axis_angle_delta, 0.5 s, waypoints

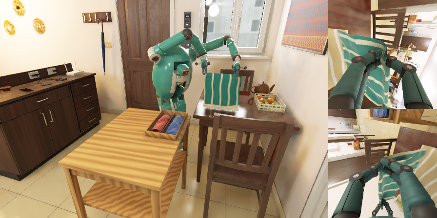R 345 107 1044, 73 -43 -53, -46 26 -85, 0, tips 0 -7 146, 12 4 148, -12 7 148. L 516 295 1021, 63 -57 -52, 38 -36 85, 0, tips 0 9 146, 12 -4 147, -12 -3 148. Base. Camera 1529 -917 1356, -82 42 -39, 47 88 -1

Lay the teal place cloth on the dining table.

right position: 7.2 -7.5 -4.7; rotation: -0.02 -0.03 -1.00 3.5; thumb: 0.0 1.3 -0.6; index: 0.0 -1.1 -0.5; middle: 0.0 -1.0 -0.5
left position: 7.3 -7.5 -4.4; rotation: 0.47 0.75 -0.46 0.1; thumb: 0.0 -1.3 -0.6; index: 0.0 1.0 -0.4; middle: 0.0 1.1 -0.5
base: 0.0 0.0 0.0
